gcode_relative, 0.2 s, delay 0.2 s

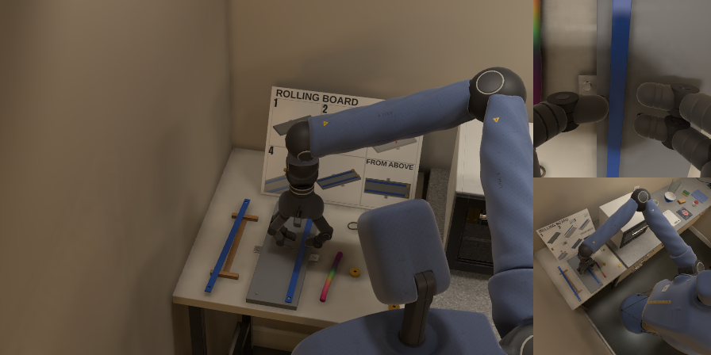R 744 64 42, 1 0 -100, 33 95 0, 22, tips 0 -23 159, 15 22 160, -15 21 160. Base. Camera -790 327 1527, 77 -9 -63, -12 -99 0

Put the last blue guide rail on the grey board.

G91 G1 X12.7 Y39.0 Z2.4 A0.1 B0.1 C-0.4 S22.4
